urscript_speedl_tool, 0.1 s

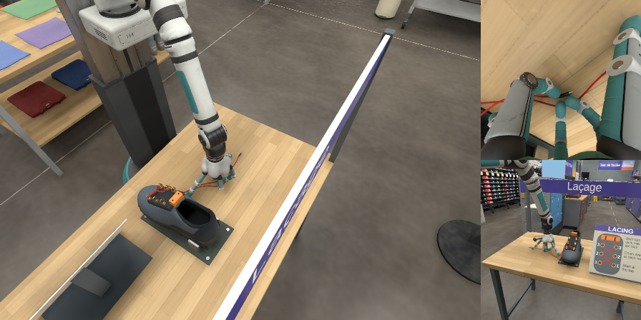R -82 847 547, 0 100 0, 78 0 -62, 14, tips 0 -15 133, 112 -36 130, 9 12 133, -9 12 133, -113 -37 129. Base. Camera 849, 0 80 61, 100 0 0

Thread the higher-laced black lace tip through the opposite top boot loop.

speedl(in_tool([-0.010, 0.001, -0.005, 0.00, 0.00, 0.00]), a=5)
rq_move(231)
set_thumb([0.000, 0.000, 0.000])
set_index([0.000, 0.000, 0.000])
set_middle([0.000, 0.000, 0.000])
set_ring([0.000, 0.000, 0.000])
set_little([0.000, 0.000, 0.000])
set_base([0.000, 0.000, 0.00])
